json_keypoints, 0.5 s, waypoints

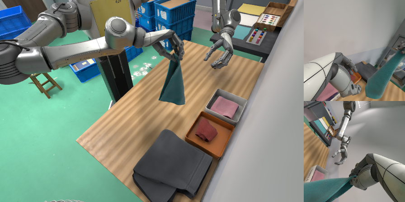R 618 -21 1239, 59 28 -76, 11 90 41, 0, tips 18 45 134, 26 59 136, 6 59 135, -11 53 132. L 643 194 1120, -21 -76 -61, -96 27 0, 40, tips 14 -23 134, 25 -78 136, 6 -79 135, -11 -79 131. Base. Camera 955 -396 1601, -51 36 -78, 64 76 -7
{"right": {"points": [547.5, -54.5, 1329.8, 616.9, -29.9, 1234.5, 619.0, -11.9, 1242.8], "thumb": [17.6, 44.7, 134.0], "index": [25.6, 59.0, 136.3], "middle": [5.8, 58.6, 134.7], "ring": [-11.2, 52.8, 131.7]}, "left": {"points": [668.6, 285.4, 1193.2, 614.5, 201.8, 1119.9, 671.9, 185.9, 1120.0], "thumb": [14.0, -22.9, 134.3], "index": [24.7, -78.4, 135.5], "middle": [6.2, -78.9, 135.0], "ring": [-11.1, -79.4, 131.1]}, "base": [0.0, 0.0, 0.000]}

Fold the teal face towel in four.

{"right": {"points": [549.2, -39.0, 1333.4, 617.1, -31.4, 1234.2, 623.4, -14.1, 1241.8], "thumb": [18.5, 59.9, 127.9], "index": [22.3, 46.0, 131.3], "middle": [6.6, 55.7, 133.5], "ring": [-11.2, 53.6, 131.7]}, "left": {"points": [661.7, 282.8, 1188.3, 610.4, 196.3, 1116.3, 668.5, 182.6, 1116.1], "thumb": [14.4, -22.6, 134.3], "middle": [6.2, -77.9, 135.0]}}
